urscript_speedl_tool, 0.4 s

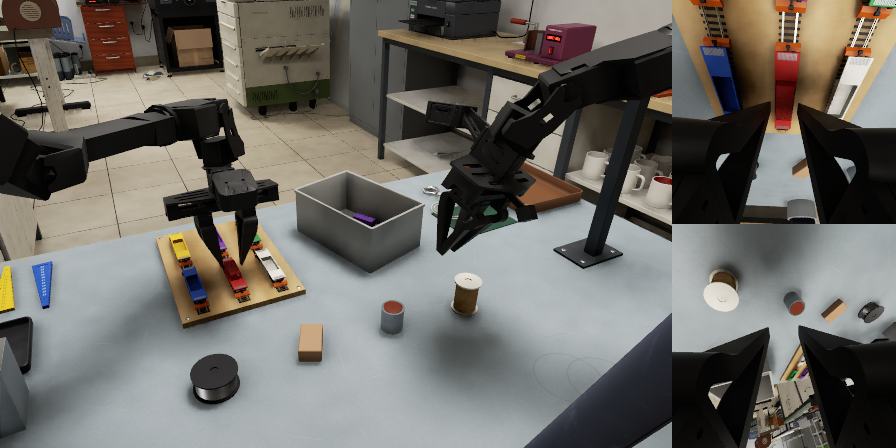R 135 303 502, -43 90 7, -67 -26 -69, 26. L -148 382 585, 8 98 -18, 90 1 43, 25. Camera 428, 0 49 87, 100 0 0

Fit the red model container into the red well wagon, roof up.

speedl(in_tool([0.000, -0.001, -0.001, 0.00, 0.00, 0.00]), a=5) # right
rq_move(153) # right
speedl(in_tool([-0.064, -0.039, -0.106, -0.24, 0.35, 0.02]), a=5) # left
rq_move(117) # left
